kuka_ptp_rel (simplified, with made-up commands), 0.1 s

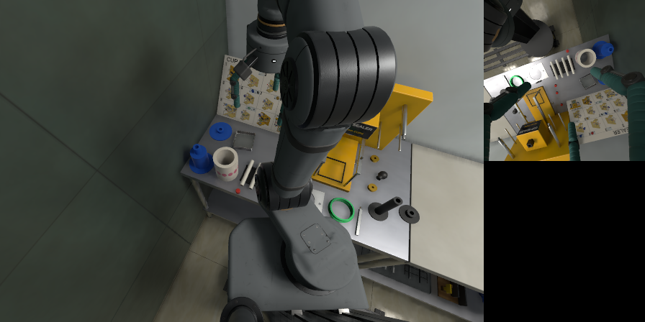R joints -28 21 -9 102 -33 106 -26, 420 101 475, 0 0 -100, 0 100 0, 128. Torso joints 881. Base. Head -1 60. Camera 7 168 898, 50 -1 -87, -2 -100 0

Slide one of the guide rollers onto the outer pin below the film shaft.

PTP_REL {A1 -0.06, A2 0.04, A3 0.01, A4 0.05, A5 0.04, A6 -0.09, A7 0.06}
SET_torso({t1 -9.0})
